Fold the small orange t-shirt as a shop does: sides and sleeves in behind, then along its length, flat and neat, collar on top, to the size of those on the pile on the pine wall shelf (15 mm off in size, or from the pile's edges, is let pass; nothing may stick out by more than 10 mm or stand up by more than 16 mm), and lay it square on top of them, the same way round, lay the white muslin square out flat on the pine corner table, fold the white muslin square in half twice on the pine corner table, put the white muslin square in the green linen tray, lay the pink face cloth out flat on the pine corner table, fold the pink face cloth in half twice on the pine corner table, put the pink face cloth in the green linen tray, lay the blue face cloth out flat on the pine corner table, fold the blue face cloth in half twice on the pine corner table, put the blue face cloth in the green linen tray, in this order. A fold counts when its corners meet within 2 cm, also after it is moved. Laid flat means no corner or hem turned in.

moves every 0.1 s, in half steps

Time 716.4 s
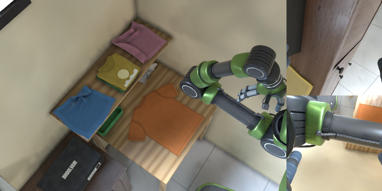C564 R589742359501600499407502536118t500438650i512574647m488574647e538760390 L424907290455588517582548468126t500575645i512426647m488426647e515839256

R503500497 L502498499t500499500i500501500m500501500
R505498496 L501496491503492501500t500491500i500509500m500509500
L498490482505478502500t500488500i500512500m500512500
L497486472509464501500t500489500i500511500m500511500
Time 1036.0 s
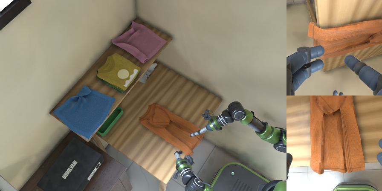C564 R557885391444580519557521580126t500427646i512572646m488572646e669886367 L536901354511573567424463553030t500524646i512477646m488477647e620885270

hold
hold
hold
hold
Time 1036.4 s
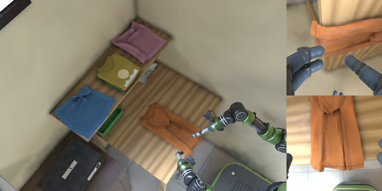C564 R558885390443580519556521580126t500427646i512572646m488572646e670886367 L537901353511573567424462553030t500524646i512477646m488477647e620885270

hold
hold
hold
hold
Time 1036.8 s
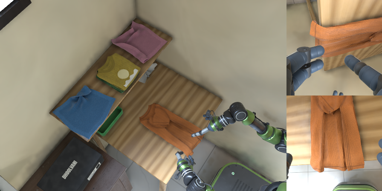C564 R558884390443580519556521580126t500427646i512572646m488572646e670886367 L537901353511573567424462553030t500524646i512477646m488477647e620885270

R500500500503500501500
R499502503506498500500
R500502506511496502500
R499502511520494504500
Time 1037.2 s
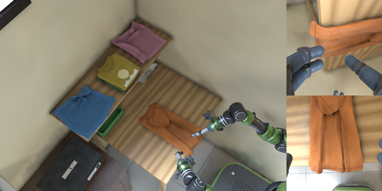C564 R558885391443579521555518581126t500427646i512572646m488572646e670886367 L537901353511573567424462553030t500524646i512477646m488477647e620885270

R500504513527492506500
R499504515536490507500
R498504518544486506500
R496502520553484507500
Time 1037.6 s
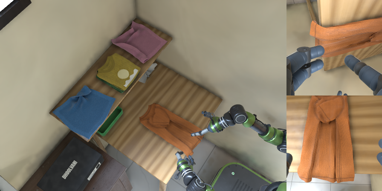C564 R557886394439572533550503586126t500427646i512572646m488572646e672886366 L537901353511573567424462553030t500524646i512477646m488477647e620885270

R497498522561480507500
R495494523568476508500
R495488523575474508500
R495482523582472510500
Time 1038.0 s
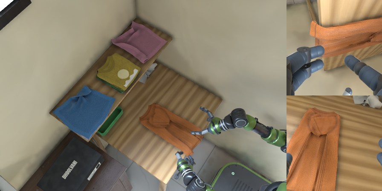C564 R556884398431554548540473588126t500427646i512572646m488572646e676886365 L537901353511573567424462553030t500524646i512477646m488477647e620885270

R494472527589472512500
R496460531596472514500
R497448535603474516500
R500436536611476517500
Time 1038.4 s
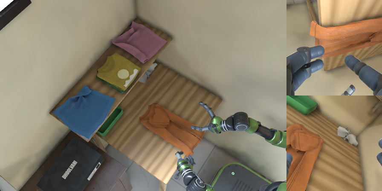C564 R555877403420520556531434568126t500427646i512572646m488572646e682885364 L537901353511573567424462553030t500524646i512477646m488477647e620885270

R507428532618476517500
R512424523625478514500
R518426509632480510500
R523432492637480504500
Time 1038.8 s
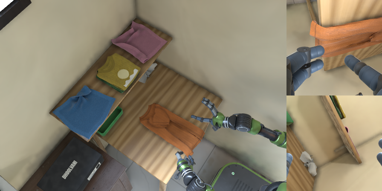C564 R556865407413478545532407517126t500427646i512572646m488572646e689884362 L537901353511573567424462553030t500524646i512477646m488477647e620885270

R527444474641482499500
R529458461643484492500
R531478449645486486500
R531494441646486482500
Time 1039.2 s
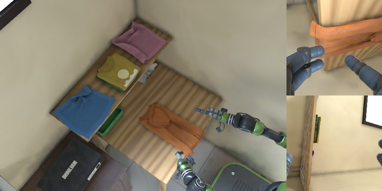C564 R560858402410460516530415457126t500427646i512572646m488572646e696882359 L537901353511573567424462553030t500524646i512477646m488477647e620885270

R532514438645488478500
R533530440642492477500
R531544443640494476500
R531554449637494474500
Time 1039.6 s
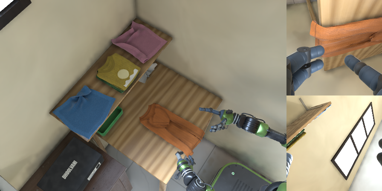C564 R565863391405476480526474407126t500427646i512572646m488572646e702879355 L537901353511573567424462553030t500524646i512477646m488477647e620885270

R532560457631496476500
R533562466625496476500
R533562472619496478500
R533558478612498481500
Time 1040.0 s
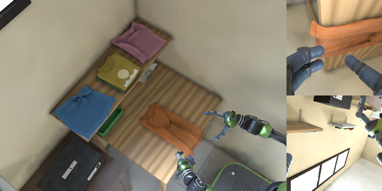C564 R569872385404503471529529409126t500427646i512572646m488572646e706876351 L537901353511573567424462553030t500524646i512477646m488477647e620885270

R532554483604498484500
R530548490597498486500
R529542492587498489500
R525536494577498491500
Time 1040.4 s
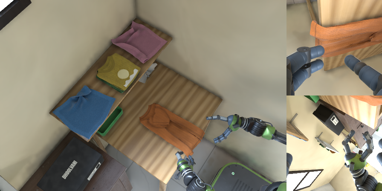C564 R574881383406527479534572440126t500427646i512572646m488572646e710874348 L537901353511573567424462553030t500524646i512477646m488477647e620885270

R521530495567498492500
R518524496557498493500
R516518497547498495500
R512514498535498497500
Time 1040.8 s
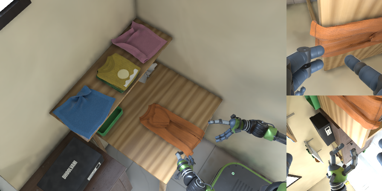C564 R577885383407536488537586465126t500427646i512572646m488572646e712872346 L537901353511573567424462553030t500524646i512477646m488477647e620885270

R510508499525498498500
hold
R504502499
hold
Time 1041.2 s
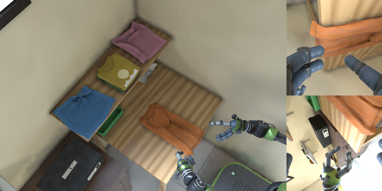C564 R578886383408537490538588472126t500427646i512572646m488572646e713871345 L537901353511573567424462553030t500524646i512477646m488477647e620885270

hold
hold
R503510497503500503500t500504500i500495500m500495500 L512500498506500506500t500504500i500496500m500496500
R507522496504500505500t500511500i500487500m500488500 L526502495511500515500t500513500i500487500m500487500
R508534493504500507500t500511500m500488500 L536502494515502520500t500521500i500479500m500480500
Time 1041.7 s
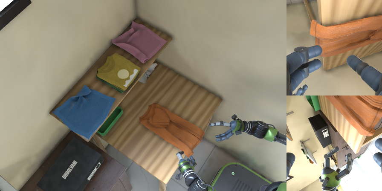C564 R579888383407536491537589474113t500434646i512564647m488564647e713871345 L539901353508571570426457552043t500531646i512471647m488471647e623884269

R510536492504500507500t500511500i500488500m500488500 L542502494518502523500t500519500i500481500m500481500
R510538492504500507500t500510499i500488500m500488500 L542502494518502523500i500487500
R510540492506500506500t500510499i500488500m500488500 L542504494518502523500
R511540494504500507500t500511500i500495500m500490500 L540504493518502523500
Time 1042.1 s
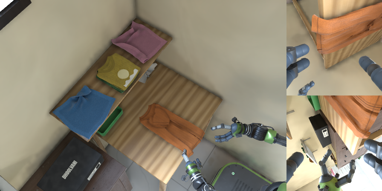C564 R580894381406532492534591476086t500447645i512550646m488550647e714871345 L545901352501565576433444548074t500546646i512455647m488455647e633881264

R511540494504500507500t500505500i500495500m500495500 L540504493520502523500
R508538493505500509500t500505500i500496500m500497500 L540504493520500523500
R508538493507500508500t500506500i500494500m500496500 L540504495520500523500
R506538494506500506500t500503500i500498500m500499500 L539506495518500523500
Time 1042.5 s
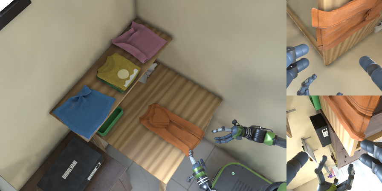C564 R581900381404529493529593479075t500454645i512545646m488545647e713872346 L551902351494556583441431542074t500546646i512455647m488455647e641876259

R507540496504500507500t500507500i500495500m500494500 L537508496518502523500
R507540496504500507500t500499500i500501500m500501500 L533512497518502523500
R507538496504500507500i500501500m500501500 L531516498518502521500
R505538496504500507500 L527520499516500522500
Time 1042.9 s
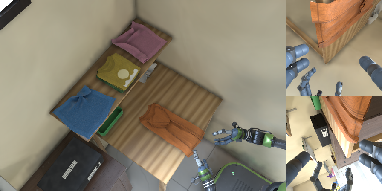C564 R583906380403525493526595481073t500454646i512545647m488545647e712873347 L557904351488547588451421536074t500546646i512455647m488455647e645873255

R501536497504500507500 L523524500515500520500
R500538500504500507500 L522526503515500520500
R500538500504500507500 L520528504515500520500
R500538500504500505500 L522528503515502520500
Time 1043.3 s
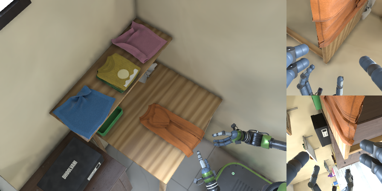C564 R583912380403521494522596484075t500454646i512545646m488545647e709874348 L560907352484538591460413529074t500546646i512455647m488455647e644873252

R498536501506500504500 L522528503516502522500
R496536501504500505500 L520530504515502520500
R496538501504500505500 L516534505515500520500
R497538503504500505500 L510540505515500518500
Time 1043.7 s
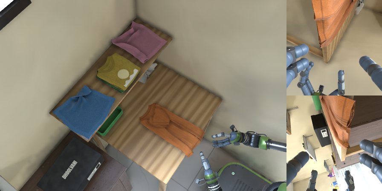C564 R582918380402519494519597486075t500454646i512545646m488545647e706876350 L563912352481528594470407522074t500546646i512455647m488455647e641874250

R497538503504500505500 L506548506515500518500
R497536503504500505500 L503554509515500518500
R494536502504500507500 L499560511513500519500
R496536501506500506500 L498564513512500517500
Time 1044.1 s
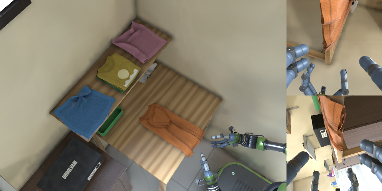C564 R582923380401516495516598488075t500454646i512545646m488545647e701879352 L564920354478519596480403514074t500546646i512455647m488455647e635877252

R496534501 L498562513511500515500
R499526503503500503500 L497546510508500512500
hold
hold
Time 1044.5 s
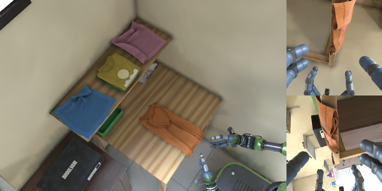C564 R581927381401514495514598490075t500454646i512545646m488545647e698880353 L563927355477513597486401510074t500546646i512455647m488455647e628881257

hold
hold
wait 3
R497502499
hold
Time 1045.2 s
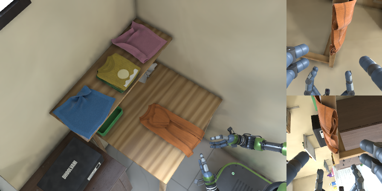C564 R581927381401514495514598490075t500454646i512545646m488545647e697880353 L563927355477513597486401510074t500546646i512455647m488455647e627881257

hold
R498500501
hold
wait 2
R485502511 L482502510
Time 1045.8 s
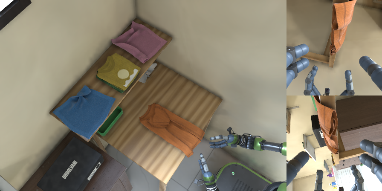C564 R581928381401514495514598490075t500454646i512545646m488545647e697881354 L563927355477513597486401510074t500546646i512455647m488455647e627881257

R470504523 L467504522
R456506532 L453506531
R451508536 L450506534
R449508536 L448506534
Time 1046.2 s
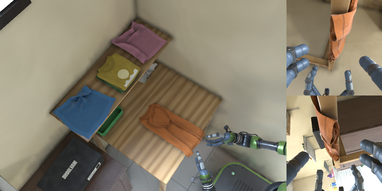C564 R575928385401514495514598490075t500454646i512545646m488545647e691883355 L557928359478513597486401510074t500546646i512455647m488455647e623883262

R451508536 L448506534
R455506534 L451508531
R458508531 L455508530
R459508529 L459508529
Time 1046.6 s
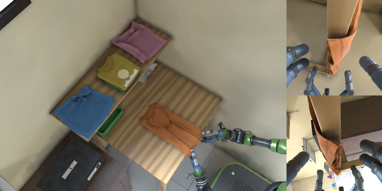C564 R569929390401514495514598490075t500454646i512545646m488545647e684885359 L550929364478513597486401510074t500546646i512455647m488455647e617885267

R462508526 L461508528
R473512520 L473512520
R485514511 L484516510
R495518504 L494518502
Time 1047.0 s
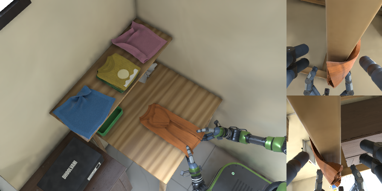C564 R563932394401514495514598490075t500454646i512545646m488545647e678886362 L545931368478513597486401510074t500546646i512455647m488455647e611886272

R500518500 L500518500
R502518499 L502518499
R502518499 L500518500
hold
